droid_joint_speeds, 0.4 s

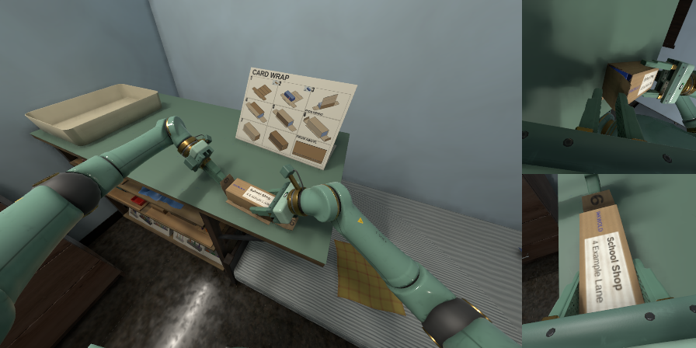R joints 48 17 -50 107 -150 70 -30, 510 71 31, 29 76 -57, 93 -36 0, 62. L joints 76 39 -59 59 -100 116 -43, 565 216 48, -29 -75 -60, -21 -56 80, 20. Torso joints 220. Base. Camera 200 15 456, 70 13 -70, 18 -98 0

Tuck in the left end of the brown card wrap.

[0.01, 0.00, -0.01, 0.00, -0.01, 0.01, 0.00, 0.48, -0.13, -0.02, 0.19, 0.25, -0.04, -0.08, 0.25, 0.82, 0.000, 0.000, 0.000, 0.000]
